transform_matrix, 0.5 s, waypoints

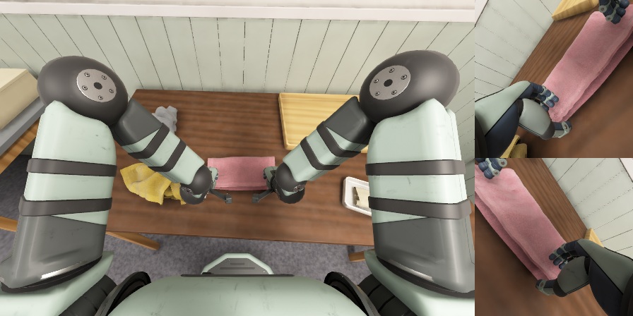R 415 -112 41, 4 0 -100, 100 9 4, 40, tips 12 13 104, 18 66 105, 3 66 105, -11 66 102. L 412 86 43, 4 0 -100, -100 8 -4, 40, tips 12 -13 104, 18 -66 105, 3 -65 105, -11 -67 102. Base. Head 0 55. Camera 127 0 622, 57 0 -82, 0 -100 0
right matrix: -0.089 0.995 0.042 0.415 0.996 0.089 0.000 -0.112 -0.004 0.042 -0.999 0.041; gripper: 0.040; thumb: 0.012 0.013 0.104; index: 0.018 0.066 0.105; middle: 0.003 0.066 0.105; ring: -0.011 0.066 0.102
left matrix: -0.081 -0.996 0.037 0.412 -0.997 0.081 -0.005 0.086 0.002 -0.037 -0.999 0.043; gripper: 0.040; thumb: 0.012 -0.013 0.104; index: 0.018 -0.066 0.105; middle: 0.003 -0.065 0.105; ring: -0.011 -0.067 0.102
base: 0.000 0.000 0.000
head: 0.001 0.961

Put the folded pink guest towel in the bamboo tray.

right matrix: -0.090 0.991 0.104 0.424 0.996 0.090 0.002 -0.111 -0.008 0.104 -0.995 0.031; thumb: 0.013 0.013 0.104; ring: -0.011 0.067 0.102
left matrix: -0.082 -0.992 0.098 0.419 -0.997 0.082 -0.004 0.085 -0.004 -0.098 -0.995 0.033; thumb: 0.013 -0.013 0.104; index: 0.017 -0.065 0.105; middle: 0.003 -0.066 0.105; ring: -0.010 -0.067 0.103
